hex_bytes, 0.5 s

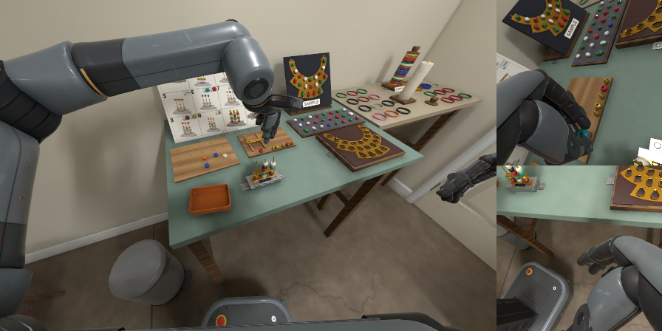R 426 252 150, -44 65 -62, -28 56 78, 96, tips 17 -13 122, 29 106 123, 6 107 125, -18 107 121. L 59 286 395, 0 100 0, -40 0 -92, 7, tips 16 -33 124, 24 -58 125, 6 -57 125, -13 -41 61. Base. Head -2 46. Camera 1267, 0 72 69, 100 0 0

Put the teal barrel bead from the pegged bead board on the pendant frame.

8008008008008008000008008008008008008008008008008008008008039357E07FF7F7475FFF800800800800800800800800800800800800800800800800800
